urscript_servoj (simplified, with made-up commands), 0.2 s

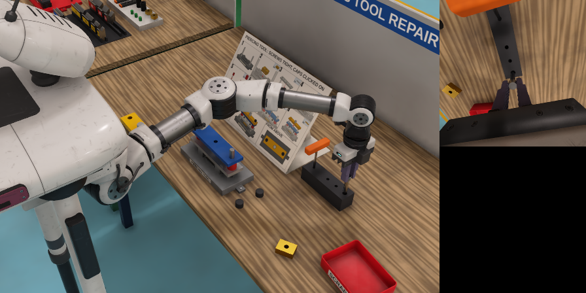R joints -12 100 95 63 78 89 40, 850 -221 122, 0 -1 -100, 100 0 0, 17. Torso joints 664. Base. Camera -26 -871 1140, 42 62 -66, 82 -57 -1
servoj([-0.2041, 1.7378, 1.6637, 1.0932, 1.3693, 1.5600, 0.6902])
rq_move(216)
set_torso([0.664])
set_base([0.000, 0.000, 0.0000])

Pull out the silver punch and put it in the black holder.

servoj([-0.2036, 1.7220, 1.6736, 1.0948, 1.3797, 1.5433, 0.6895])
rq_move(255)
set_base([0.000, 0.000, -0.0001])
